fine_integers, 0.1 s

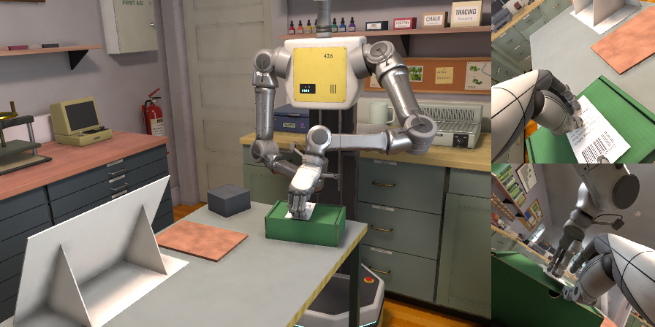R 539 70 106, 82 2 -57, 57 1 82, 16, tips 15 27 133, 16 71 136, 7 47 80, -11 44 71. L 639 79 92, -14 -7 -99, -98 12 13, 11, tips 16 -37 134, 25 -65 135, 6 -63 135, -12 -65 131. Base. Camera 1818 476 637, -86 -42 -30, -42 91 -5
53936,6951,10574,16255,16649,8743,1609,1471,2669,13340,1644,7115,13561,681,4681,7997,-1088,4354,7146,63850,7904,9247,19880,-22312,-640,1133,1623,-3664,13448,2481,-6504,13507,650,-6331,13453,-1155,-6527,13135,0,0,0

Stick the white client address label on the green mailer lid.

52209,6834,10999,16266,16698,8710,2133,1359,2189,13525,1637,7103,13574,674,4694,8026,-1086,4359,7074,63822,8068,8560,19864,-22245,-738,2229,1658,-3640,13482,2589,-7315,13708,738,-7695,13976,-1156,-6582,13146,2,-4,1
